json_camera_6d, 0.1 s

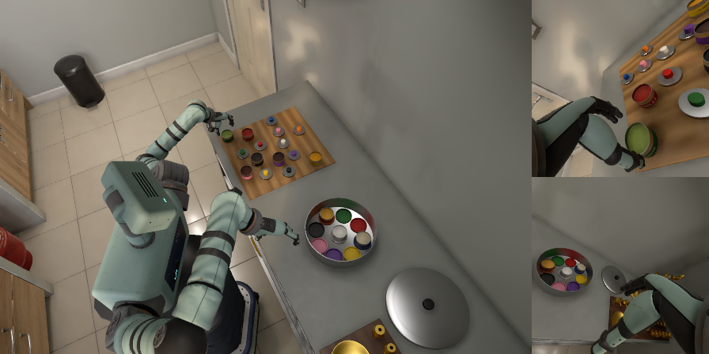R 28 163 936, 9 56 82, 99 2 -12, 81, tips 13 -10 103, 18 89 104, 3 90 105. L -180 -212 1566, 9 56 82, -70 62 -35, 64, tips 13 -1 105, 18 -78 105, 3 -78 105. Base. Camera 1232, -9 -56 -82
{"right": {"position": [0.028, 0.163, 0.936], "rotation": [0.081, -0.827, 0.557, 0.993, 0.017, -0.120], "gripper": 0.081, "thumb": [0.013, -0.010, 0.103], "index": [0.018, 0.089, 0.104], "middle": [0.003, 0.090, 0.105]}, "left": {"position": [-0.180, -0.212, 1.566], "rotation": [0.704, 0.546, -0.454, -0.704, 0.620, -0.347], "gripper": 0.064, "thumb": [0.013, -0.001, 0.105], "index": [0.018, -0.078, 0.105], "middle": [0.003, -0.078, 0.105]}, "base": [0.000, 0.000, 0.000]}

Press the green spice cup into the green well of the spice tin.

{"right": {"position": [0.028, 0.163, 0.936], "rotation": [0.081, -0.827, 0.556, 0.993, 0.016, -0.121], "gripper": 0.081, "thumb": [0.013, -0.010, 0.103], "index": [0.018, 0.089, 0.104], "middle": [0.003, 0.090, 0.105]}, "left": {"position": [-0.177, -0.202, 1.580], "rotation": [0.704, 0.545, -0.455, -0.704, 0.620, -0.347], "gripper": 0.063, "thumb": [0.013, -0.002, 0.105], "index": [0.018, -0.076, 0.105], "middle": [0.003, -0.077, 0.105]}, "base": [0.000, 0.000, 0.000]}
